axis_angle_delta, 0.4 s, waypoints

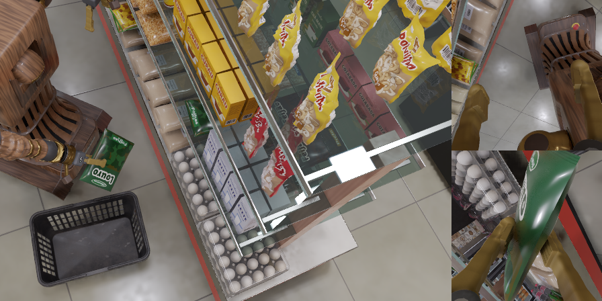R 451 -156 543, 58 40 -71, -81 22 -55, 29. L 289 208 839, 0 0 -100, 0 -100 0, 100. Camera 859 -657 2030, 0 44 -90, 92 35 17

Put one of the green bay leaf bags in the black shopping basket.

right position: -1.2 -13.0 -10.2; rotation: -0.28 0.70 -0.65 26.0; gripper: 2.6
left position: 0.0 0.0 0.0; rotation: 0.73 -0.68 -0.08 0.1
